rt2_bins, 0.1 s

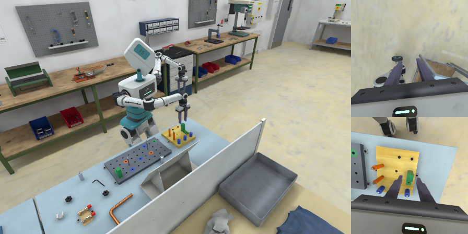R 483 53 136, -1 -1 -100, 28 96 -1, 50. L 201 470 183, 0 0 -100, 98 17 0, 50. Base. Camera 1253 -1160 1147, -47 68 -56, 83 56 -2

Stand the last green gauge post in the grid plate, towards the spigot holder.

0 128 128 128 128 128 128 156 128 128 128 128 128 128 155 128 128 128
